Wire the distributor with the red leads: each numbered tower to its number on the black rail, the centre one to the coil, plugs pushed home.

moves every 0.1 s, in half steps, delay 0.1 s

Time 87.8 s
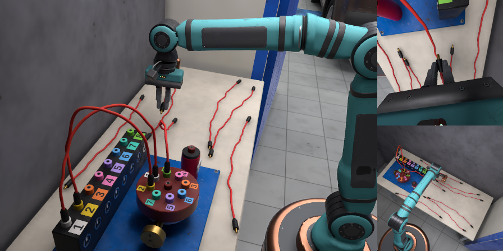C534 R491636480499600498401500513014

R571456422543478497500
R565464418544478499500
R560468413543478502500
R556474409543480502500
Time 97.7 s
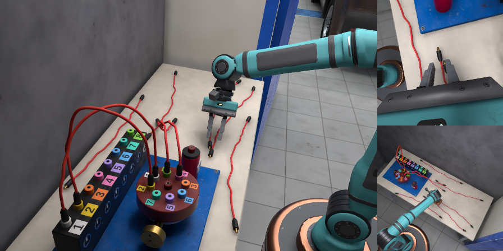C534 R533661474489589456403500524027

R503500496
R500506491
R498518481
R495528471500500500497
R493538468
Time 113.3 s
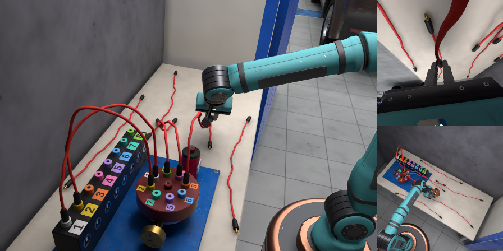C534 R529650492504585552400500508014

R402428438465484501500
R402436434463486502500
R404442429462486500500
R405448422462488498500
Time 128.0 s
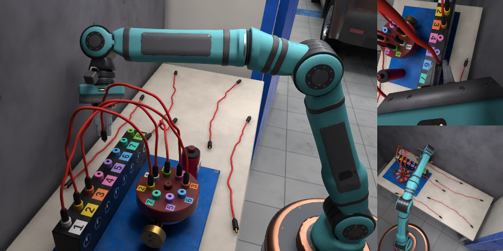C534 R455628424509584447402500483014

R504514398475496494500
R505520422483498497500
R506518444490498498500
R506512466494500501500
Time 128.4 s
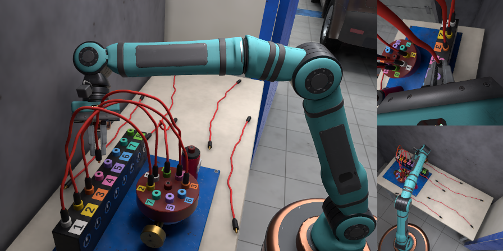C534 R455631407513576436402500480014

R505506482
hold
hold
hold
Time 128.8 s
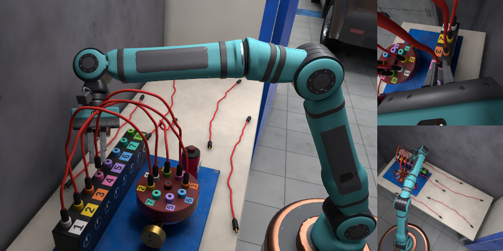C534 R456632404513575435402500480014

hold
hold
hold
R504498503
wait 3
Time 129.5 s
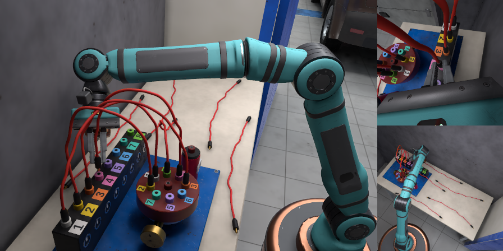C534 R456632404513575435402500480014

hold
R501500502
R501504502
R501512502
R502518499
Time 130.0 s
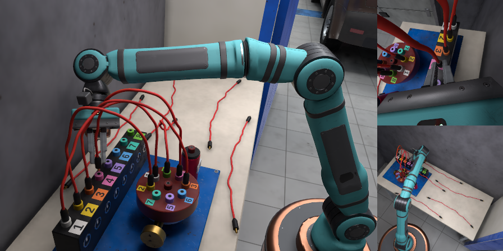C534 R456633404513575435402500480014

R502522499
R502520499
R502520499502500499500
R504524498504500500500
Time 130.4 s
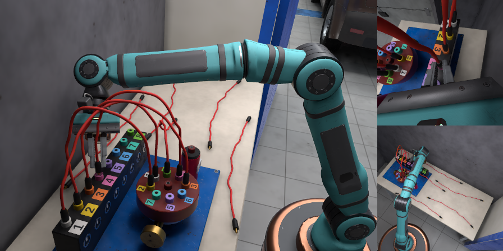C534 R456636404513574434402499481014

R504526498
R503530496507500501500
R503526496
R503528496
hold
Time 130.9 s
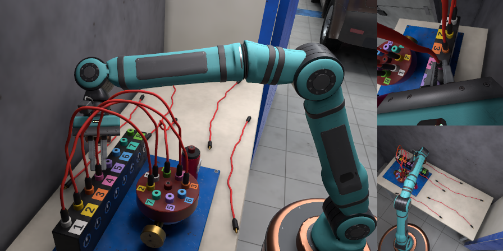C534 R456638404512575435402499481014

hold
R502512499504498498500
R503498501499498498500
R501494502
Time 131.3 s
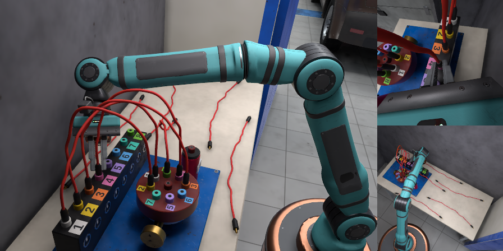C534 R456638404512575435402499481014

hold
hold
R503494501
hold
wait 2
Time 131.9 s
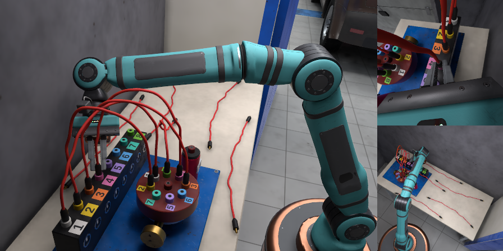C534 R456638404513575435402500480014

R503494501498500501510
R503494501498500501507
hold
R501498502
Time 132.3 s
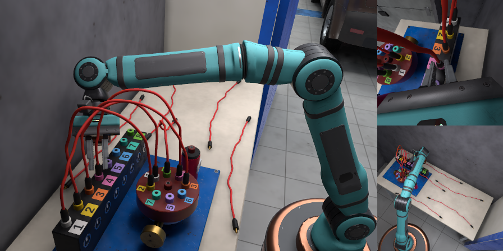C534 R456637404513574435402500480021

hold
R500496504
R502488513500502500500
R501480526502504499500
R504470549503506501500
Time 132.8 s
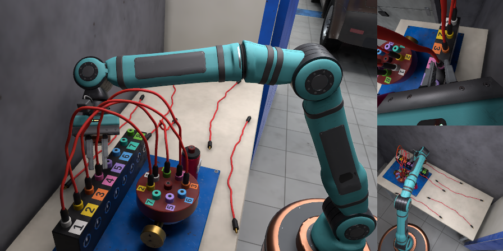C534 R455637404513574434402500480021

R508462572504508500500
R515460592505512502500
R525462608507516501500
R533472620510522502500
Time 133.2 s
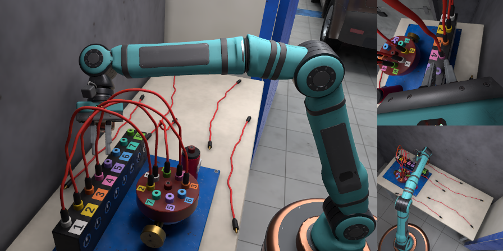C534 R456632414510576436401500485021

R542482624512524501500
R544496625513526500503
R549506625513526500500
R548518623513526498500
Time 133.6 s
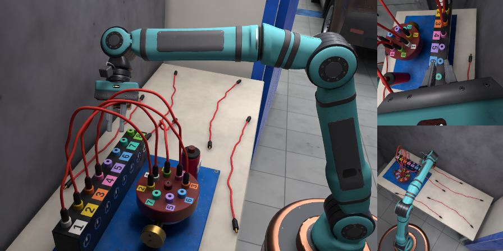C534 R462629435501579439400500498023

R548526623513526498500
R546536620513526498500
R544542619513524498500
R542550615513524498503
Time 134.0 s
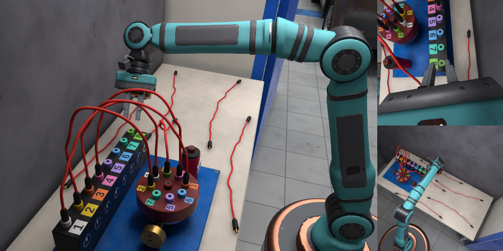C534 R470633456493583445401500513024

R539556614513524498500
R535564610512524497500
R532570604512522497500
R526574592510520497500
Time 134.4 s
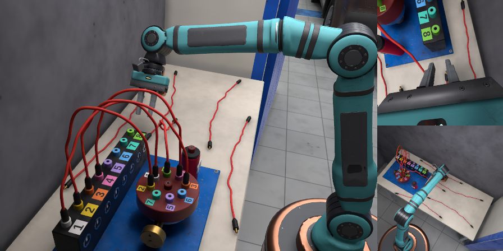C534 R476642475486587452404500527027

R522574578508516498500
R517566558505512497500
R512556539504508498500
R506540522
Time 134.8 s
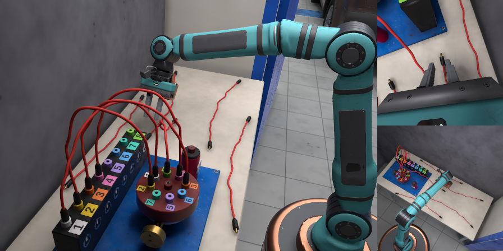C534 R480655489483589457407500537027

R504524509
hold
R502502499
hold
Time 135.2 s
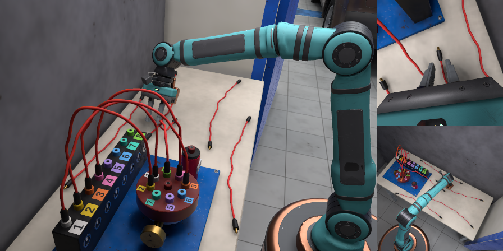C534 R481660492483589458408500538027

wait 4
R501496497
R500496496
hold
hold
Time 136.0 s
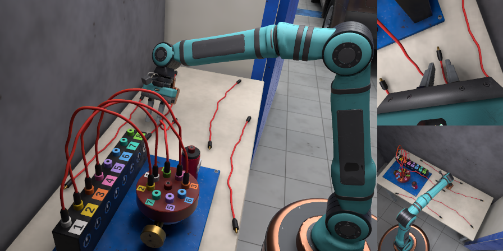C534 R480661492483589458408500538027

hold
R502500495
R500506491
R495516480
R491528473500500500497
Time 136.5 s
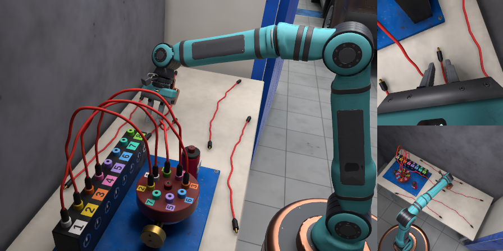C534 R480661491483589458408500538027

R489538468
R490542469
R493536477
R497528484
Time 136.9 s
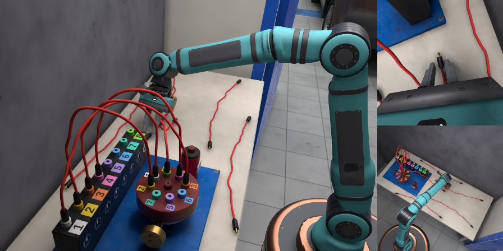C534 R478668486483589458408500538024

R499516494
R501508497
R502502499
hold
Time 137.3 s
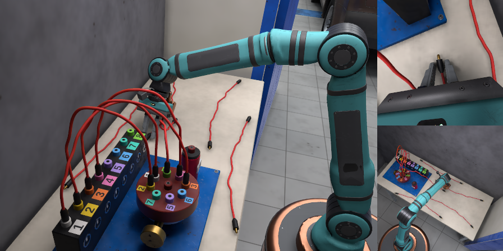C534 R478671485483589458408500538024

R502498499500500500476
hold
hold
hold
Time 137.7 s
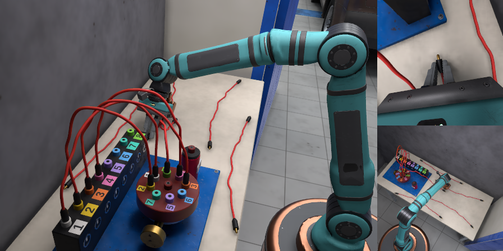C534 R478671485483589458408500538014

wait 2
R501494497
R501488497
R504470498503500501500
R508450498504498500500
R516422497508494498500
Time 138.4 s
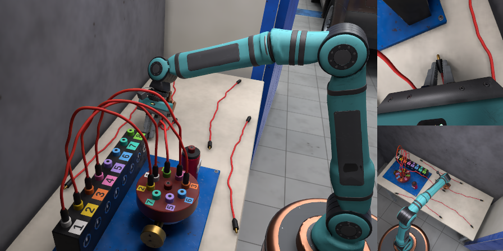C534 R478670485483589458408500538014

R524400495513490494500
R538386491519486493500
R552382484524482491500
R567388472529480491500
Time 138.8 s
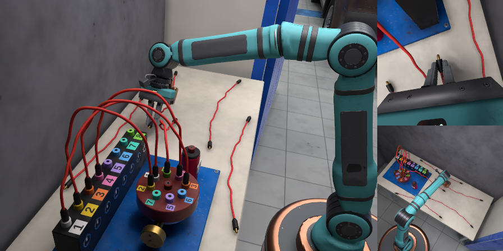C534 R481656485487592463406500534014

R578398463533476491500
R583414451538474491500
R585428441540472492500
R583442432541472494500
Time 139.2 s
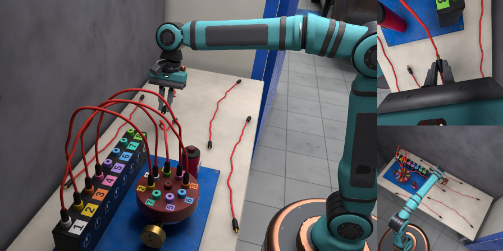C534 R493638480495598480402500521014

R581452424541472494500
R577460416542474495500
R574468409541474498500
R570472402542474500500
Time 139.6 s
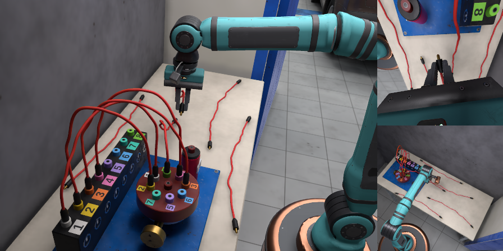C534 R506630468500600504400500505014

R566476397541472502500
R562480393541472502500
R555484389540472505500
R549488385541474507500
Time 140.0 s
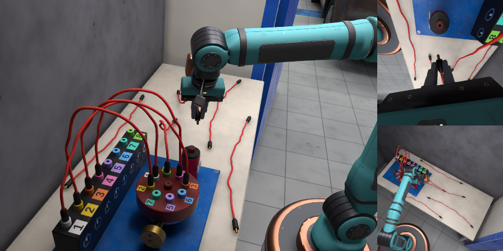C534 R518626451497596528401500489014

R545490381542474509500
R537492378540474510500
R532494376538474510500
R523496376539474512500
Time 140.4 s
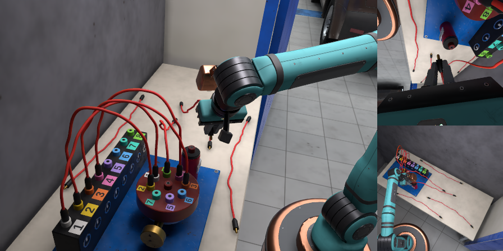C534 R525624431486586550403500474014

R514500376538474515500
R498502377539474517500
R483506382537474518500
R460512397535474518500
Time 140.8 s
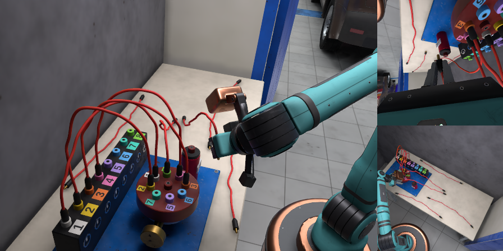C534 R528624410471571565409500460014

R438516417533476518500
R413520448527478516500
R400522477522482514500
R399522506514488511500
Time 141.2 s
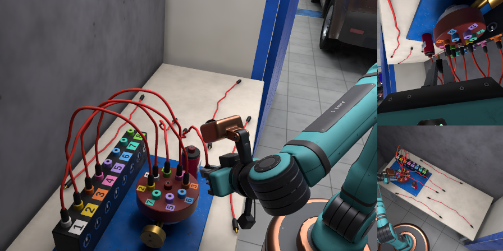C534 R518627395455553572415500447014

R410520525509492509500
R431514531504496505500
R450508530
R470504521
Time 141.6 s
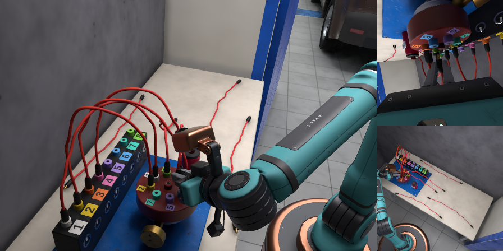C534 R503631396449546573418500443014

R483500515
hold
hold
hold
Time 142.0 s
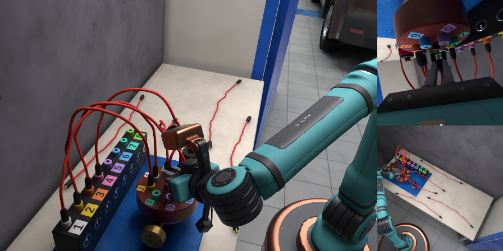C534 R498631399449545573418500442014

hold
hold
hold
R503498505
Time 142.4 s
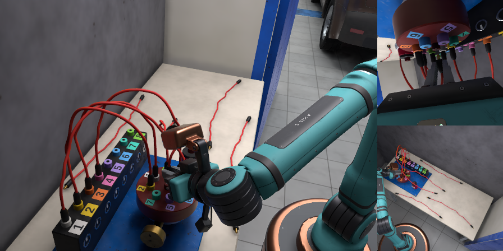C534 R498631399449545573418500442014

hold
hold
hold
hold
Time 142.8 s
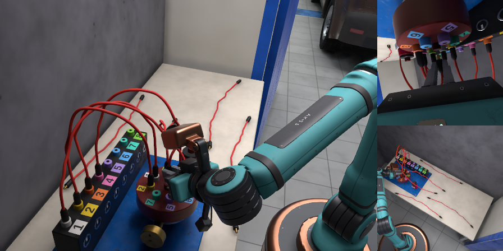C534 R498631400449546573418500442014

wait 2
R503502501
R503508501
R503516501
R503522501
R502524504
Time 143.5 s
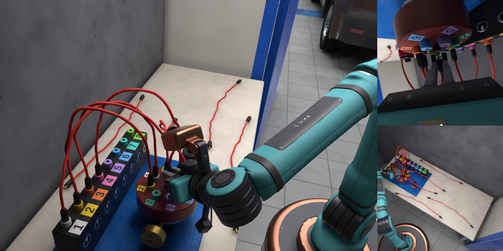C534 R498633399449545573418500442014

R502524504
R500526504496500497500
R501530506493500495500
R499530507492500493500
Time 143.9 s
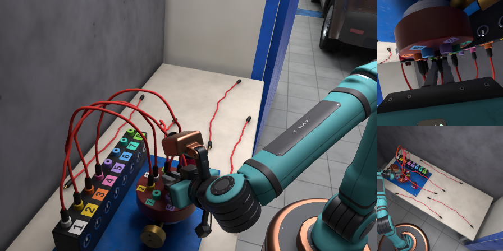C534 R498636399448545573419499442014

R499530507
R499524507
hold
hold
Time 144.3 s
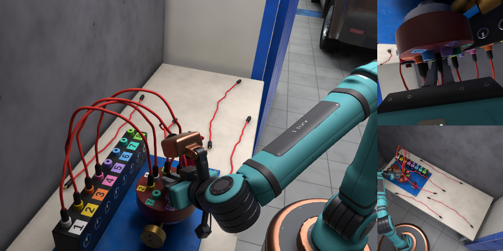C534 R498637399448546572419499442014

hold
R502510504498500496500
R503498501502502499500
R503496501503502501500
